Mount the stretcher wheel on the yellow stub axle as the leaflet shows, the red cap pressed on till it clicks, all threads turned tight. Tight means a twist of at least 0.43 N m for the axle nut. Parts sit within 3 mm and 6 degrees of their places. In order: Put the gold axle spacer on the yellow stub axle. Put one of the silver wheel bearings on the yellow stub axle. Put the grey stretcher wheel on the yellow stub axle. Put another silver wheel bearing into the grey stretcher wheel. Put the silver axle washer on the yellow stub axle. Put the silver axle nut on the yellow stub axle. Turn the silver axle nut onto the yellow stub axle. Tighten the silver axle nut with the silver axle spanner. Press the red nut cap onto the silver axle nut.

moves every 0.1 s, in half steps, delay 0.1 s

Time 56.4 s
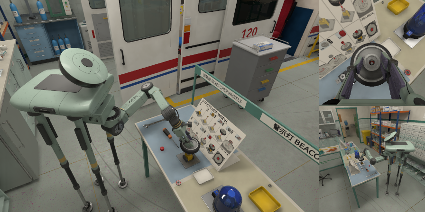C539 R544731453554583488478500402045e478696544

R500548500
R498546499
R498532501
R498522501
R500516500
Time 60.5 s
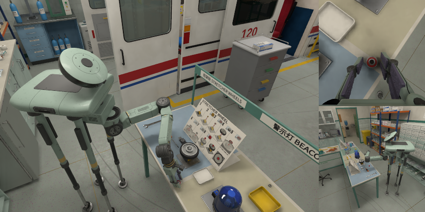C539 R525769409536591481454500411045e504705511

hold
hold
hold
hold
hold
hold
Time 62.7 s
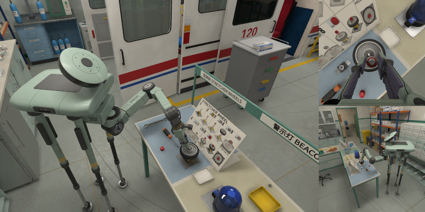C539 R539733453540591491478500403030e480693541

hold
hold
R514500496
R526502495
R528508495
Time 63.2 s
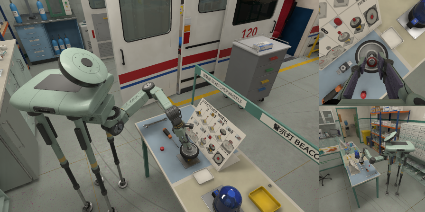C539 R541734454540591491478500402030e480693541

R519510495
R510512497
R502514499
R500520500
R500520500
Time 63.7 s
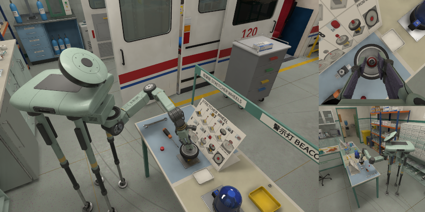C539 R545737453540591491478500402030e482695539

R500520500
R498516501
R500510500
R500504500500500500510
R500500500500500500506
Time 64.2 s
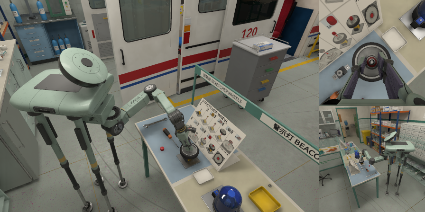C539 R545741453540591491478500402030e483697540

hold
hold
hold
R500500500501500504500
R500498500503500510500
R502498499503500520500
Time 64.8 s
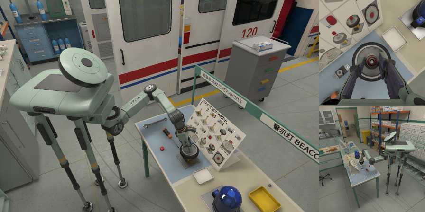C539 R545741453538592492478500402037e483697540

R502498499505500526500
R502498499506500531500
R500496500508500531500
R500494500508500531500
R499494498506500530500
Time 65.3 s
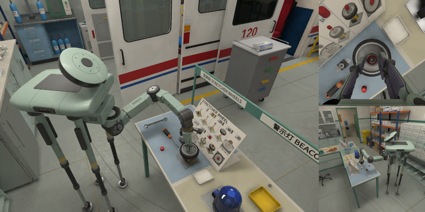C539 R545740453515599497478500402037e489694532

R499496498504500524500
R500498500504500514500
hold
R500500500501500502500
hold
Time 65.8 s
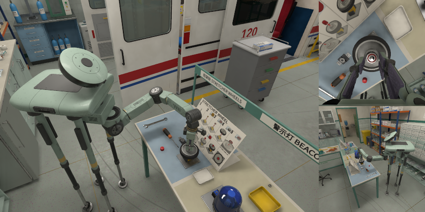C539 R545739453500600500478500402037e493693526

R500500500500500500483
R500500500
hold
hold
hold
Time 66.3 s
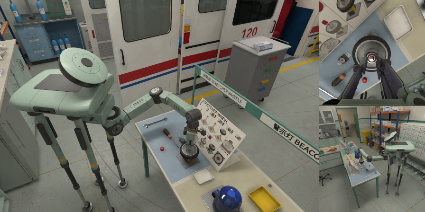C539 R545739453500600500478500402020e493693526

hold
R500506500
R500518500
R500526500
R500530500e503520503
R502532499e503520503
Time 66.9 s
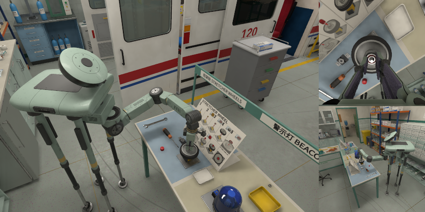C539 R545741453500600500478500402020e494695526

R502532499e503518503
R502530499
hold
hold
R502512499
R502494501501498502520
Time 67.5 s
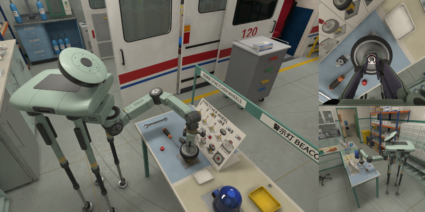C539 R545743453501600500478500402020e494696526

R502466514500492500500
R502442532500484500500
R498452565500472500500
R495482590500466500500
R491510606500462500500
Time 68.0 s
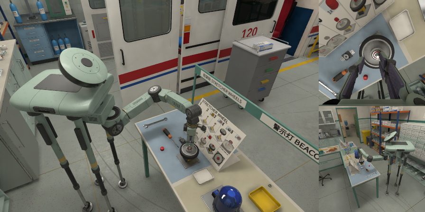C539 R545734460500600500489500401040e490692529

R485528601500464500500
R481550594500462500500
R480564582500462500500
R481580569501462502500e455542547
R484586550501466502500
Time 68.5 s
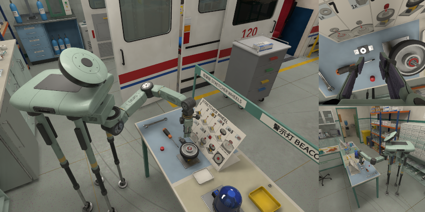C539 R541743485501600500523499403040e475695546

R491574529500474500500
R495550514500482500500
R499524502500490500500
R500510500
hold
